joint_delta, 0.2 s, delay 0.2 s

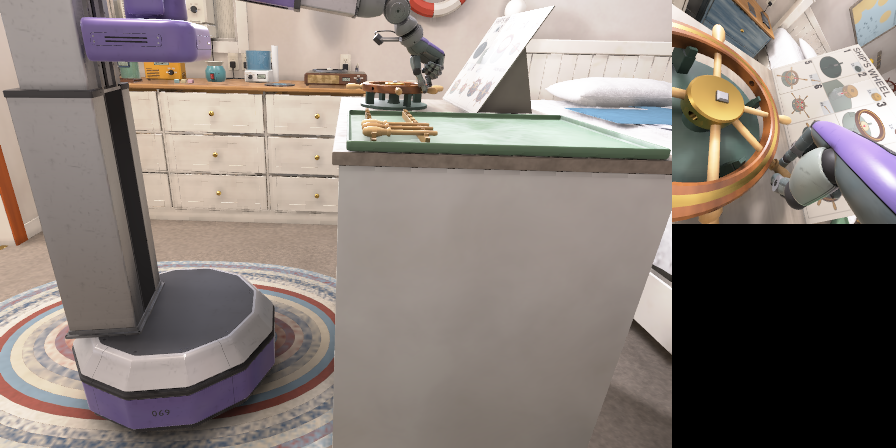R joints 3 82 119 16 -44 -49, 758 4 923, 15 -22 -96, 83 56 1, 0, tips 16 38 121, 16 63 122, 7 33 70, -8 29 65, -17 31 58. Torso joints 703. Base. Camera 340 -1189 1020, 13 91 -39, 99 -13 2

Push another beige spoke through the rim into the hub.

R492499494493502511501t502513495i501487497m500500500r499501498l501500502
